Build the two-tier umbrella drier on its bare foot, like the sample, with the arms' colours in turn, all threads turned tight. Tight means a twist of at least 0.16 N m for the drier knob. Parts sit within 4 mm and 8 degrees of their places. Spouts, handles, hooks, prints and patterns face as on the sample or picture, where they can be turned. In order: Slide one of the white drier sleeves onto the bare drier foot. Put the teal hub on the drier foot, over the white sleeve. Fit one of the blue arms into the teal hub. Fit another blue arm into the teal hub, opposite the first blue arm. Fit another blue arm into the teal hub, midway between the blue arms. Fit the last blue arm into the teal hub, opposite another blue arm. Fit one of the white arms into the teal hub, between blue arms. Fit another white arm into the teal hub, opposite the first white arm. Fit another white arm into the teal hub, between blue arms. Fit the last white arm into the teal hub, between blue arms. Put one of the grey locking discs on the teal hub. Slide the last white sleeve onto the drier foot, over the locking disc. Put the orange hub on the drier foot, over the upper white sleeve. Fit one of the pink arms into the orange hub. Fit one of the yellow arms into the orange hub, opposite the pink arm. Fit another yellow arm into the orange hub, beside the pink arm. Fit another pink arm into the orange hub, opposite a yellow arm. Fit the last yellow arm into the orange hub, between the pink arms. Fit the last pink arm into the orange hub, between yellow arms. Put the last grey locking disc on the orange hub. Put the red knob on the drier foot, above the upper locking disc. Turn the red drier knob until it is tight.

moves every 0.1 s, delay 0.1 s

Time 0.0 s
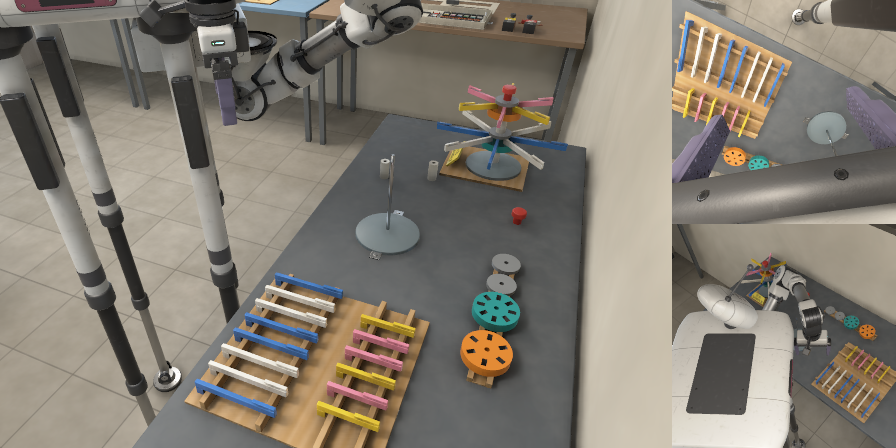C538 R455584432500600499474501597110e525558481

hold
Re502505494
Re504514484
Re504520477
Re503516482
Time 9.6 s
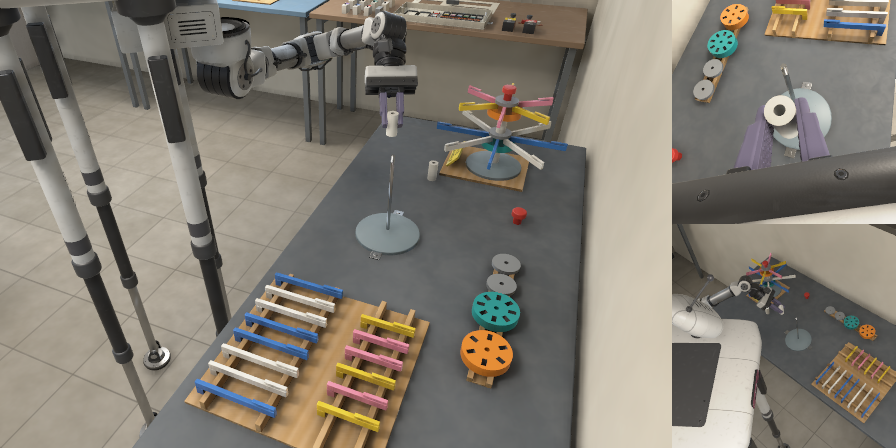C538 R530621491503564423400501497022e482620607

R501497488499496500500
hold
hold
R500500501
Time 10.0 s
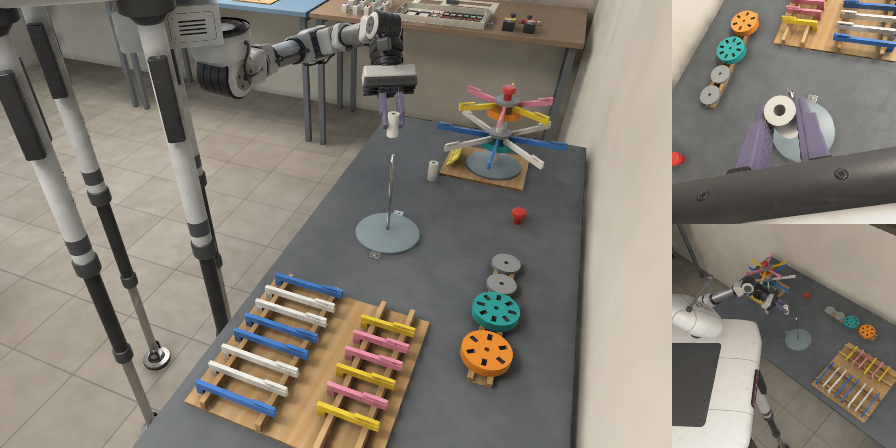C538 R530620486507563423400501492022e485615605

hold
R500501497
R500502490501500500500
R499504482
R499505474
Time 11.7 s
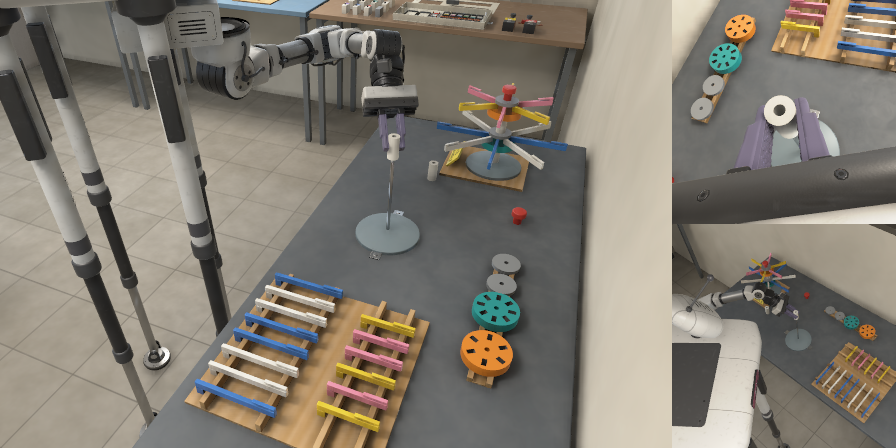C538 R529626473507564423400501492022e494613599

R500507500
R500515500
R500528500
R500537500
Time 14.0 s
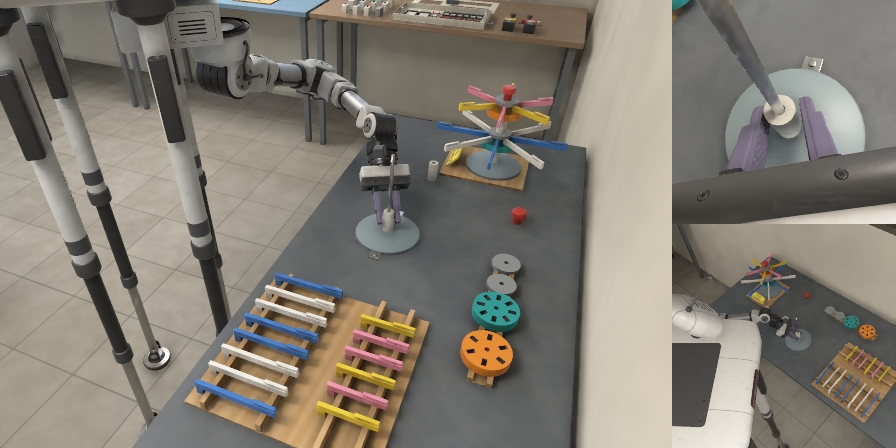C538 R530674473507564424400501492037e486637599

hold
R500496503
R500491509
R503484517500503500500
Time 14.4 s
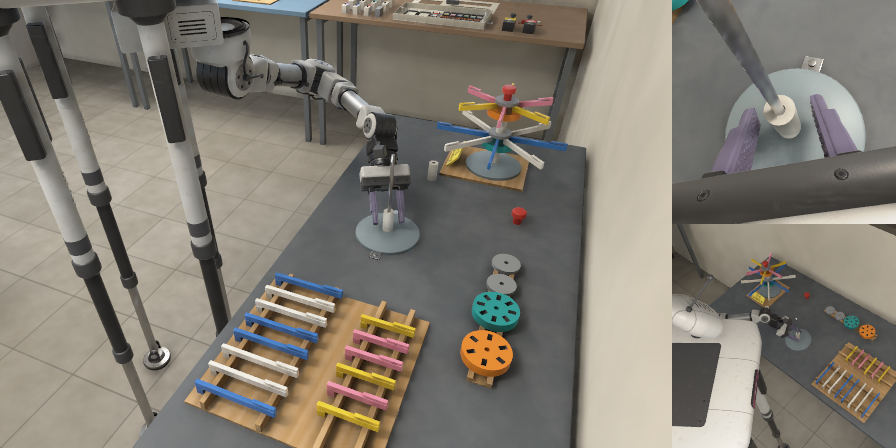C538 R530673474507564424400501492049e486637600

R508477524500509501500
R521477524500512501540
R538483517500510500540
R549492502500507500540
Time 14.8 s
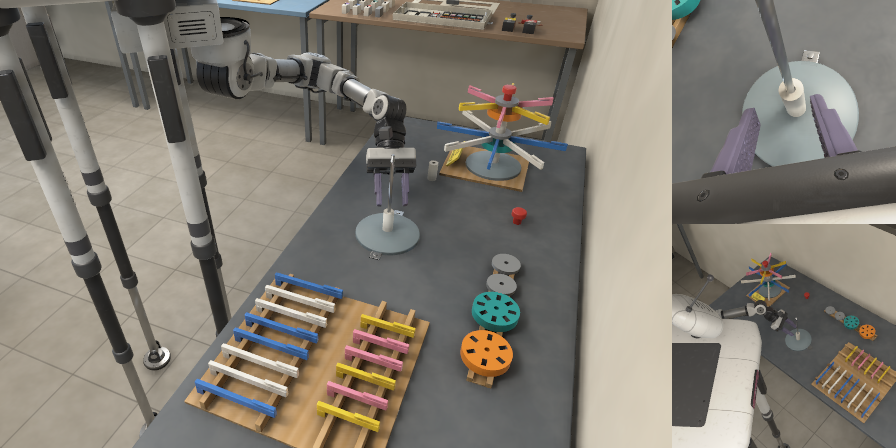C538 R534665482499564423400501501049e484633602

R552497485500504500540
R547499469500503500540
R540500458500502500540
R532500451500501500529
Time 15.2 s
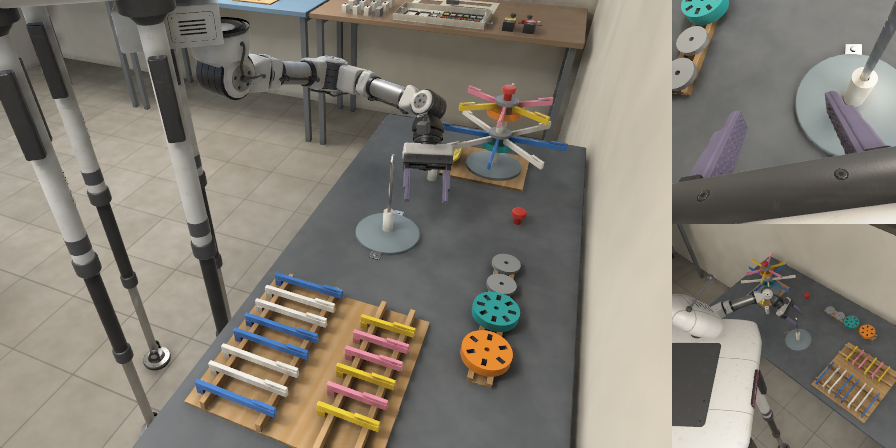C538 R553663478493564424400501509082e498632591

R526499446500501499500
R522498444500501499500
R518498442
R515499441
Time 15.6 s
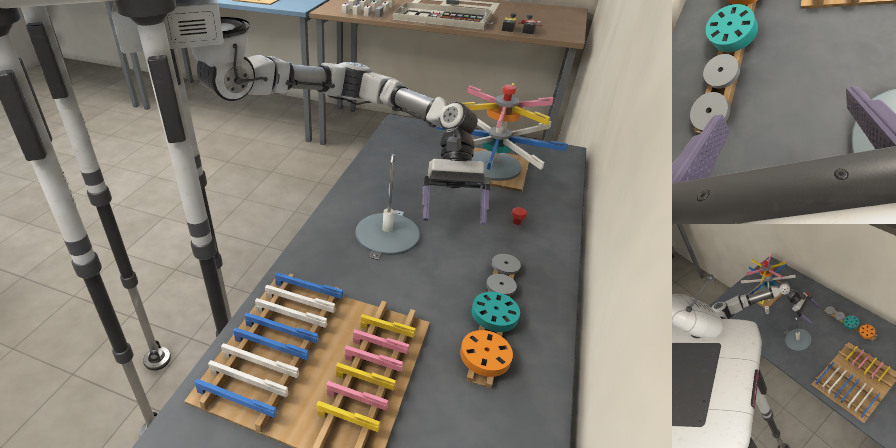C538 R564662457491564424401501512110e513630572

R513500440500500499500
R512502440
R511503440500500500500
R510507441500500500500
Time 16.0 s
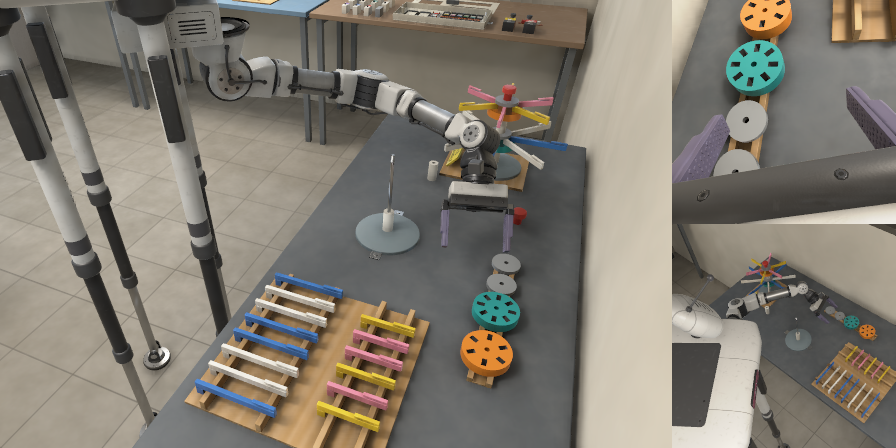C538 R570662433490564424401501513110e521628551

R510512443
R509516453
R508517469
R506513484
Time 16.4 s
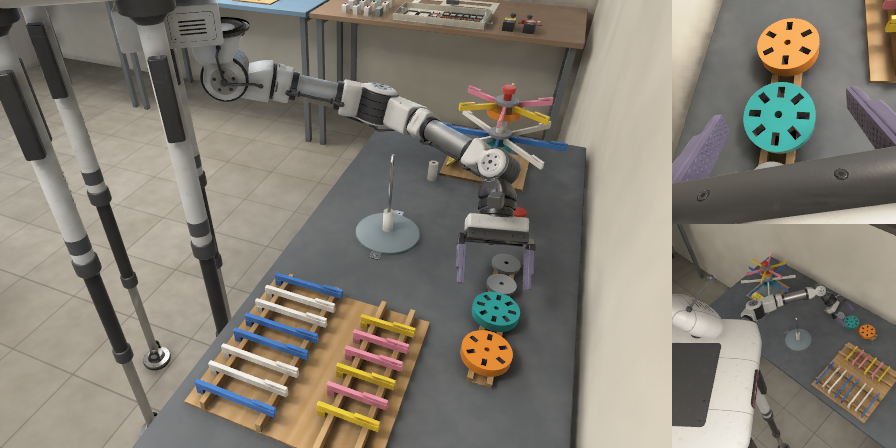C538 R573665411489564424401500514110e524628528

R503507494500500499500
R501502498
hold
hold
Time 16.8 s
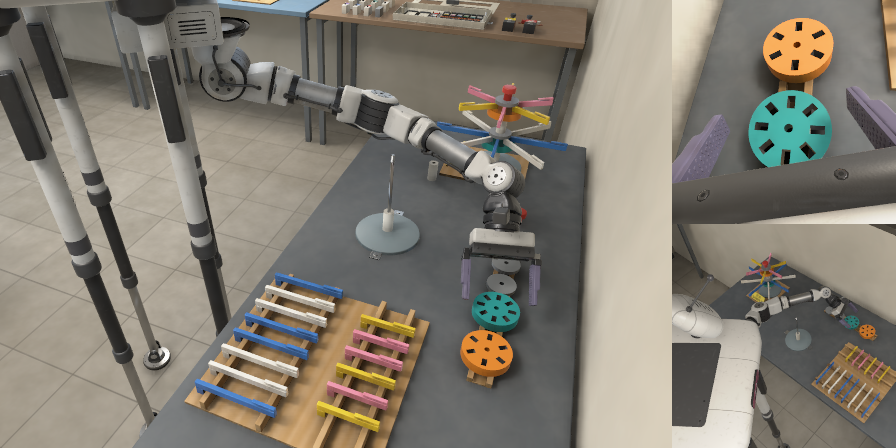C538 R575669407490564423401501514110e523629522

R500506500
R501511500
R501518500
R501521501
R500520501
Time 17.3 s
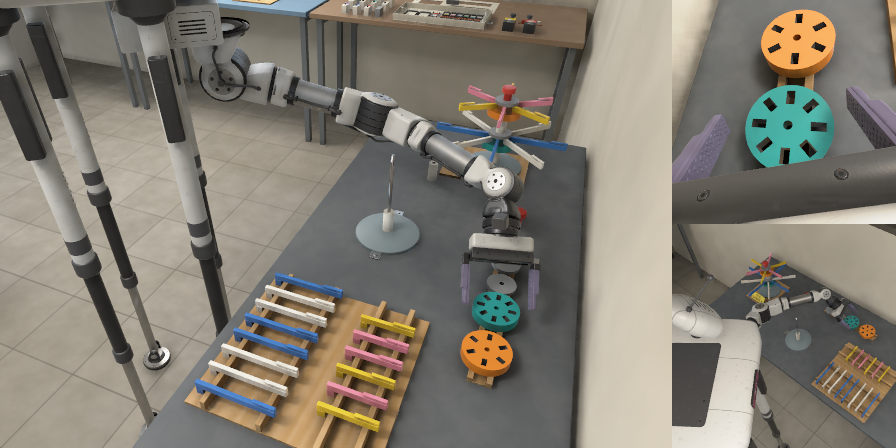C538 R575672407490564423401501514110e523631521

R500516500
R500508500
hold
R500500500
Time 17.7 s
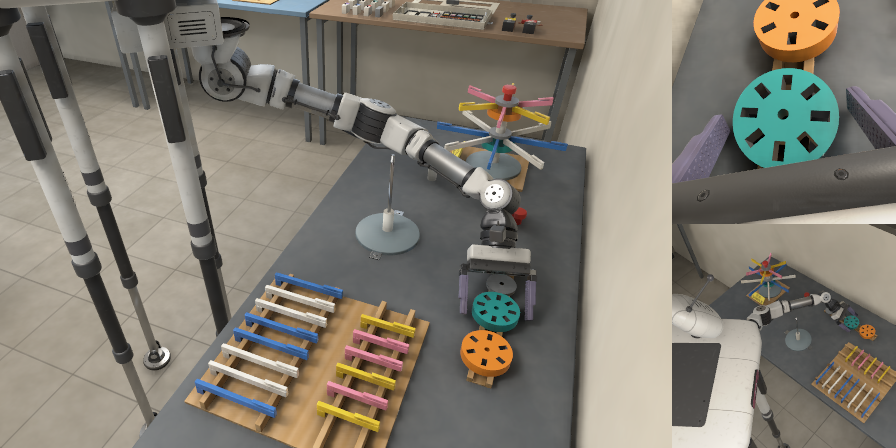C538 R575679407490564423401501514110e522634520

R500500500500500500460
R500500500500500500460
R500500500500500500460
hold
R500500500500500500460
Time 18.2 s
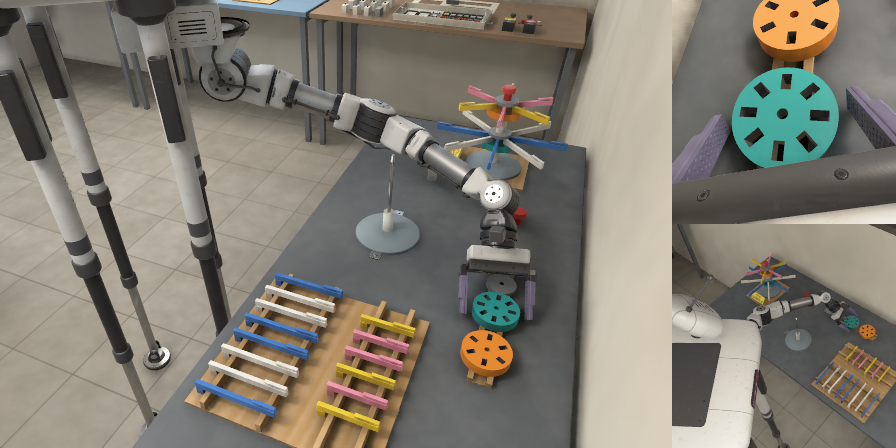C538 R575679407490564423401501514106e522634520

R500500500500500500460
R500500500500500500490
R500500500500500500490
R500500500500500500490
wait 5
R500492500
R499483502
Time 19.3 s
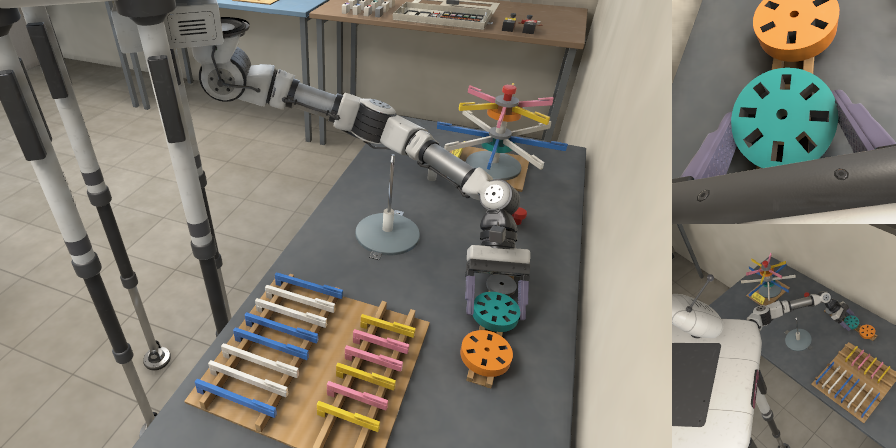C538 R575679407490564424401501514084e522634520

R494471509
R488465519
R482460529
R478459534
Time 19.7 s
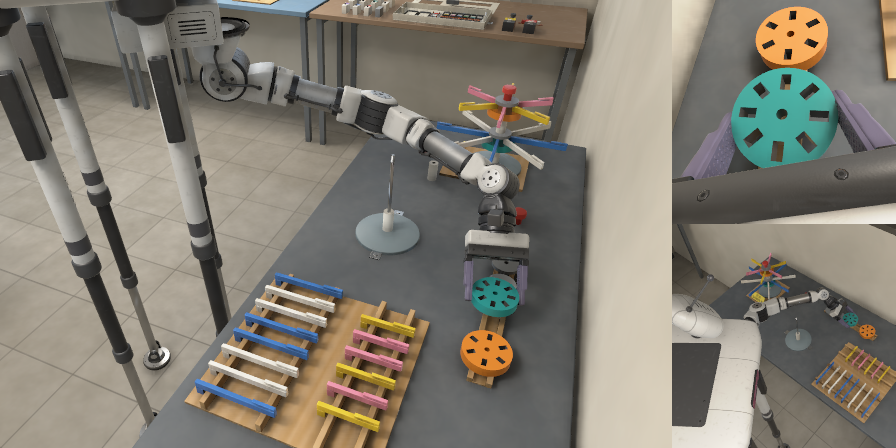C538 R573669411491564424401501513084e523630528

R476459536
R475460537
R474462539
R474463540
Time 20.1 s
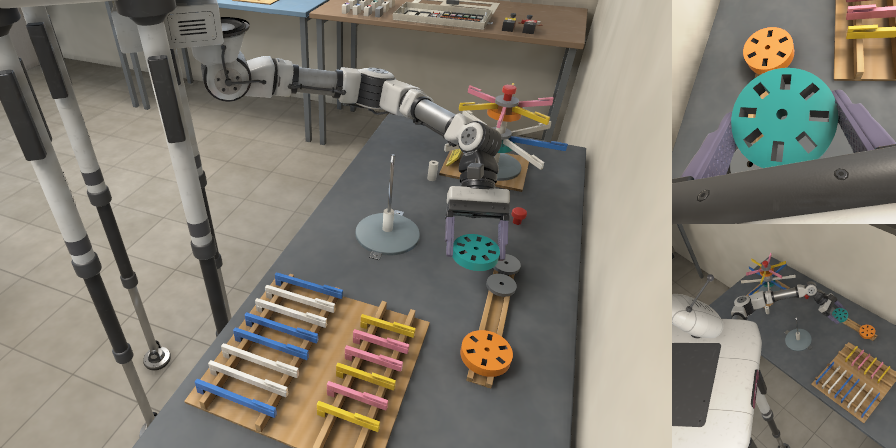C538 R564653425491564424401502513084e523623548

R474464540
R473465541
R472466542
R472467542
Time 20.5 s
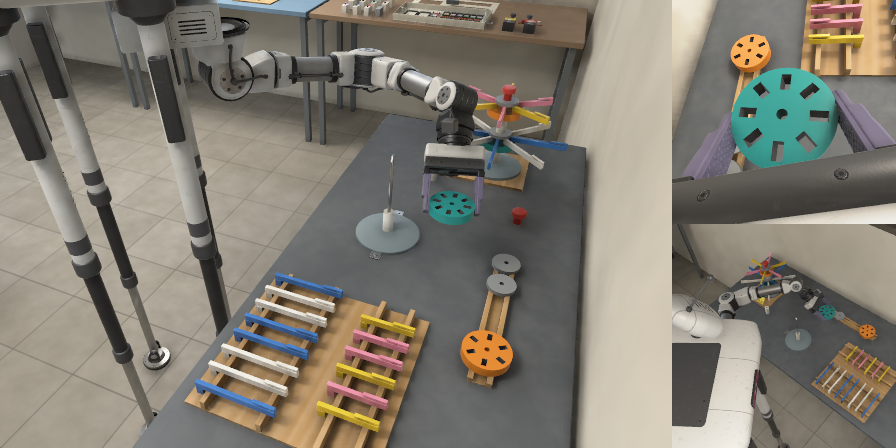C538 R553639441491564424401502513084e518617566

R473469542
R473473540
R479481533
R485490523
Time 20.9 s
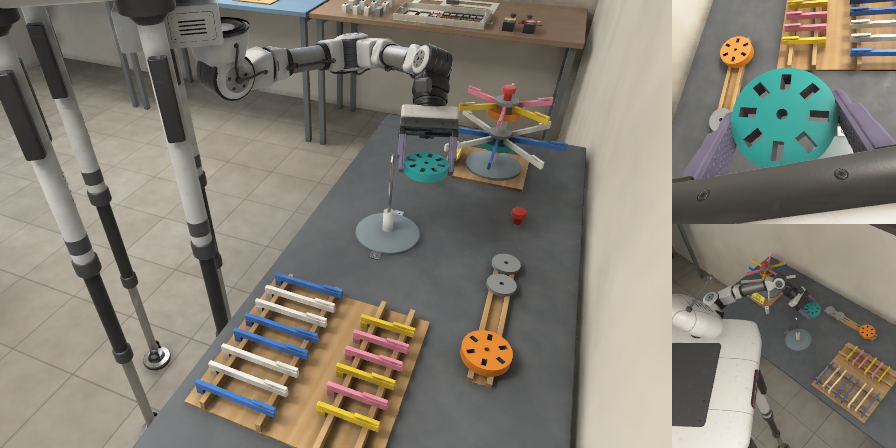C538 R542628458491564424401501513084e510612582

R493497511
hold
R500499500
hold
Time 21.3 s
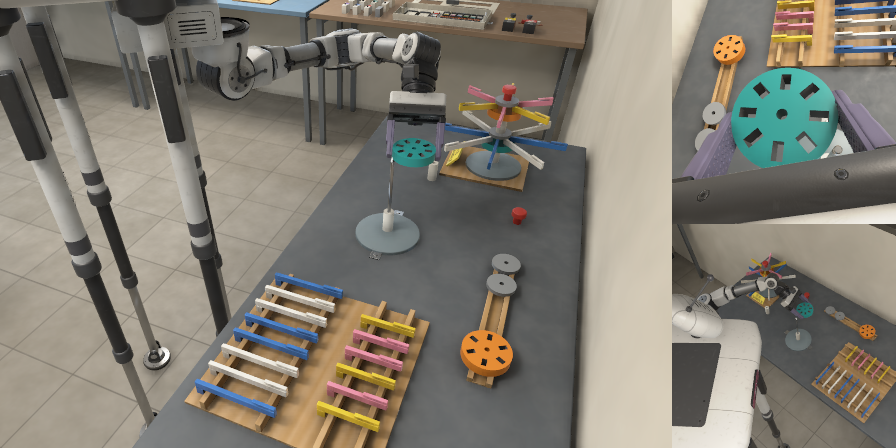C538 R538625464490564424401501514084e506612587

hold
R500500500
R499500501
R496501505
R491502509
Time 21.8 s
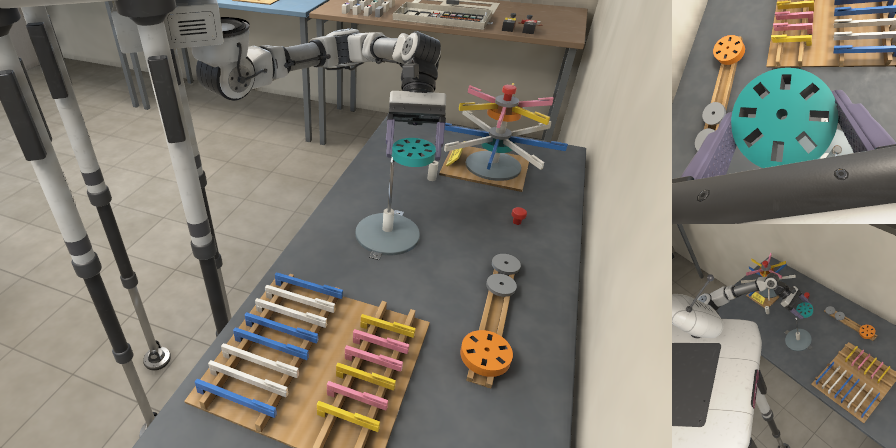C538 R538625464490564424401501514084e506612587

R484504515
R480506519
R482505518
R487504514
